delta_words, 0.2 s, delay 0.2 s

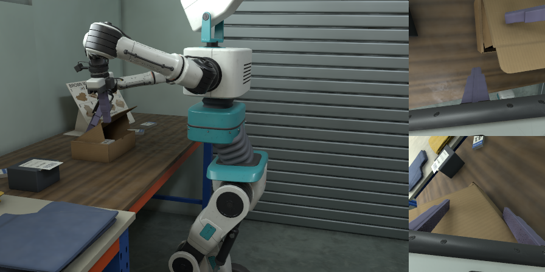R -478 380 1519, -18 67 -72, -47 59 66, 128. L -359 292 1347, 7 98 16, 18 -17 97, 0. Base. Camera 483, 1 25 97, 100 -3 0

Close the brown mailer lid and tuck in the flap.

R down 1 tipaway 0 close 1 L right 45 up 22 away 59 tipright 34 B500500500
